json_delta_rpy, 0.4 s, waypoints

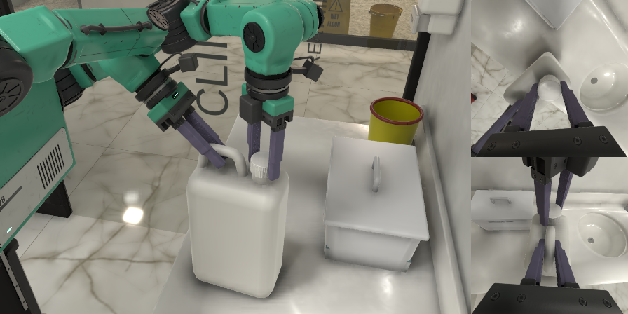R 420 115 298, 71 -9 -70, -12 -99 0, 18. L 496 106 300, 0 0 -100, 74 -68 0, 43. Camera 585 -489 760, -18 78 -60, 97 22 0

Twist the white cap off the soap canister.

{"right": {"position": {"x": -0.3, "y": 0.0, "z": -0.7}, "rotation": {"roll": 0.1, "pitch": 0.1, "yaw": 0.0}, "grip": 0.00}, "left": {"position": {"x": 0.5, "y": 0.4, "z": 0.2}, "rotation": {"roll": 0.1, "pitch": 0.1, "yaw": -0.1}, "grip": 0.69}}
